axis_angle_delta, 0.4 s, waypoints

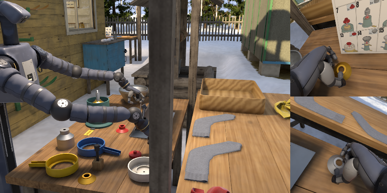R 773 -188 12, 10 29 -95, 95 -30 0, 27, tips 16 17 106, 16 77 107, 6 43 74, -10 40 66, -21 39 59. L 660 353 46, 6 -30 -95, -98 -20 0, 27, tips 16 -18 106, 16 -76 107, 6 -43 74, -10 -40 66, -21 -39 60. Base. Camera 669 -1314 614, 3 96 -29, 100 -3 -1

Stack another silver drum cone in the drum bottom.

right position: 0.0 0.0 0.0; gripper: 1.9; thumb: 0.1 0.4 0.0; index: 0.0 -0.9 0.0; middle: 0.0 0.0 0.0; ring: -0.1 0.0 0.0; little: 0.0 0.0 0.0
left position: 0.0 0.0 0.0; thumb: 0.0 0.0 0.0; index: 0.0 0.0 0.0; middle: 0.0 0.0 0.0; little: 0.0 0.0 0.0
base: 0.0 0.0 0.0
